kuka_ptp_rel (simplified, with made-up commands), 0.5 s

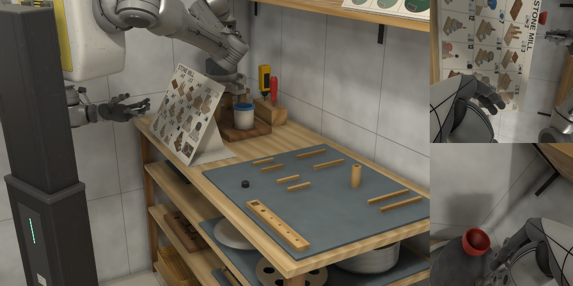R joints 60 12 -45 80 25 -75 38, 771 57 1131, 12 1 -99, 92 38 12, 1, tips 17 40 134, 26 58 135, 6 57 135, -11 47 60. L joints -39 19 -19 131 107 -32 36, 296 62 1030, 20 -85 49, -85 10 52, 73, tips 11 -6 134, 26 -95 135, 7 -96 136, -11 -44 71. Torso joints 886. Base. Camera -758 -1212 1520, 70 61 -37, 65 -76 -3

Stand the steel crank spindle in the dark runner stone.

R: PTP_REL {A1 -0.10, A2 0.11, A3 0.04, A4 0.47, A5 -0.05, A6 -0.29, A7 0.10}
R: GRIP(8.4)
R: SET_thumb({thumb_x 1.2, thumb_y -10.1, thumb_z 1.6})
R: SET_index({index_x 2.3, index_y 10.2, index_z 1.8})
R: SET_middle({middle_x -0.1, middle_y 7.3, middle_z 0.9})
R: SET_ring({ring_x 0.0, ring_y -0.5, ring_z 1.0})
L: PTP_REL {A1 -0.10, A2 -0.02, A3 0.02, A4 0.03, A5 0.08, A6 -0.07, A7 -0.14}
L: GRIP(73.6)
